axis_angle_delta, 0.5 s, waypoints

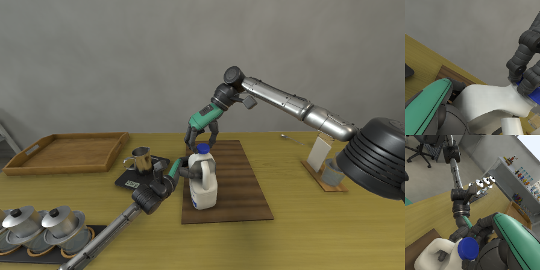R 560 -1 406, 1 0 -100, -34 94 0, 34, tips 13 22 124, 23 72 125, 5 70 125, -10 43 56, -22 42 51. L 588 5 295, 32 -91 -26, -95 -33 -2, 62, tips 16 -5 124, 21 -81 126, 4 -82 126, -12 -83 121, -28 -84 109. Base. Head 0 24. Camera 156 0 703, 85 0 -53, 0 -100 0

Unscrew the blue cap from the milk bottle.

right position: -0.1 -0.1 0.0; rotation: -0.63 0.52 -0.58 0.4; gripper: 4.7; thumb: 0.2 -0.9 0.0; index: 0.0 0.8 0.0; middle: 0.0 0.9 0.0; ring: 0.0 -0.1 0.1; little: 0.0 0.0 0.2
left position: 0.0 0.1 -0.2; rotation: -0.14 0.99 -0.05 0.6; gripper: 4.7; thumb: 0.2 -4.2 -0.8; index: -0.1 2.3 -0.5; middle: 0.0 1.5 -0.3; ring: 0.0 0.4 0.0; little: 0.0 0.1 0.0
base: 0.0 0.0 0.0
